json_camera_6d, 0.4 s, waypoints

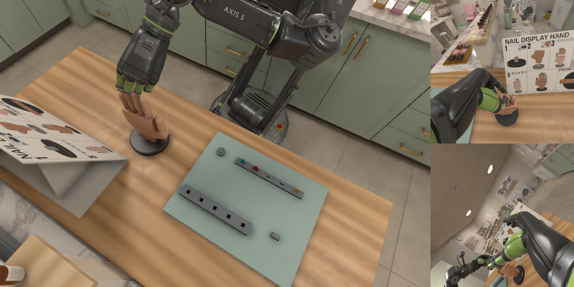R -354 -496 614, 45 69 -57, -89 36 -27, 96, tips 15 -12 123, 21 106 124, 4 106 125, -13 107 122, -28 104 102. L -196 -133 538, -47 31 82, 23 -86 46, 4, tips 15 -34 124, 16 -60 125, 7 -44 74, -10 -40 65, -21 -39 59. Base. Camera 643, 1 -48 -87
{"right": {"position": [-0.354, -0.496, 0.614], "rotation": [-0.020, -0.632, -0.775, -0.893, 0.360, -0.271], "gripper": 0.096, "thumb": [0.015, -0.012, 0.123], "index": [0.021, 0.106, 0.124], "middle": [0.004, 0.106, 0.125], "ring": [-0.013, 0.107, 0.122], "little": [-0.028, 0.104, 0.102]}, "left": {"position": [-0.196, -0.133, 0.538], "rotation": [-0.850, -0.407, -0.334, 0.231, -0.858, 0.458], "gripper": 0.004, "thumb": [0.015, -0.034, 0.124], "index": [0.016, -0.060, 0.125], "middle": [0.007, -0.044, 0.074], "ring": [-0.010, -0.040, 0.065], "little": [-0.021, -0.039, 0.059]}, "base": [0.000, 0.000, 0.000]}

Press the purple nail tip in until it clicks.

{"right": {"position": [-0.354, -0.496, 0.614], "rotation": [-0.020, -0.632, -0.775, -0.893, 0.360, -0.271], "gripper": 0.096, "thumb": [0.015, -0.012, 0.123], "index": [0.021, 0.106, 0.124], "middle": [0.004, 0.106, 0.125], "ring": [-0.013, 0.107, 0.122], "little": [-0.028, 0.104, 0.102]}, "left": {"position": [-0.197, -0.131, 0.542], "rotation": [-0.850, -0.407, -0.334, 0.231, -0.858, 0.458], "gripper": 0.004, "thumb": [0.015, -0.033, 0.124], "index": [0.015, -0.061, 0.126], "middle": [0.007, -0.044, 0.074], "ring": [-0.010, -0.040, 0.065], "little": [-0.021, -0.040, 0.058]}, "base": [0.000, 0.000, 0.000]}
